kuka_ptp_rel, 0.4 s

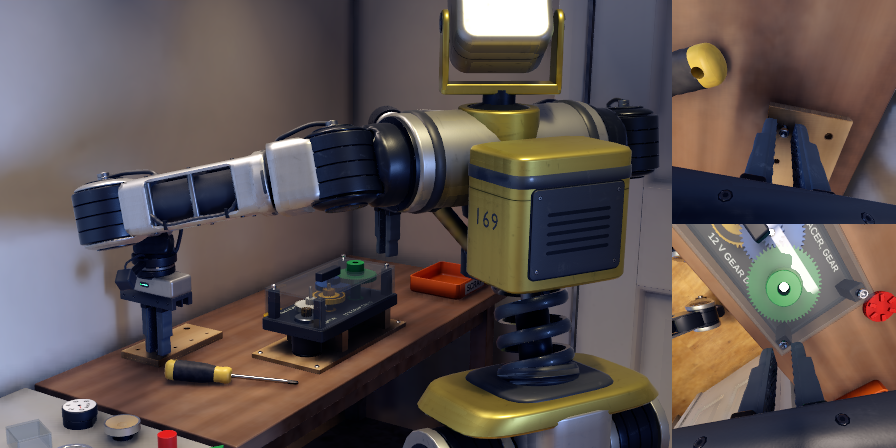R joints 83 25 -85 97 -96 93 154, 439 -66 146, 0 0 -100, 99 12 0, 16. L joints 68 57 -84 87 -101 77 -30, 467 333 28, 0 0 -100, 87 49 0, 16. Torso joints 378. Base. Camera -1038 776 600, 87 -44 -24, -45 -89 0

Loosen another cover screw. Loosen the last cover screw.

L: PTP_REL {A1 2.34, A2 0.77, A3 0.80, A4 3.17, A5 0.85, A6 3.22, A7 -4.38}
